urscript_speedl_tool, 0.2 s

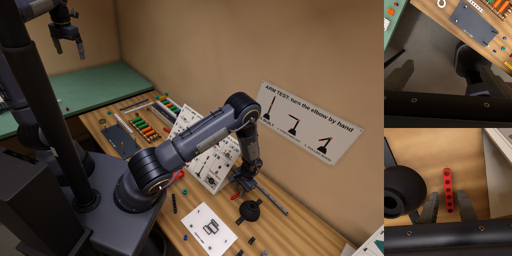R 316 875 569, -1 100 0, -55 0 83, 30. L -508 411 924, 0 100 0, 95 0 -31, 110. Base. Camera 930, 6 65 75, 100 -10 0

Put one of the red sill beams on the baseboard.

speedl(in_tool([0.003, -0.001, 0.027, 0.00, 0.00, 0.00]), a=5) # right
rq_move(185) # right
speedl(in_tool([0.000, 0.000, 0.000, 0.00, 0.00, 0.00]), a=5) # left
rq_move(0) # left
set_base([0.000, 0.000, 0.00])
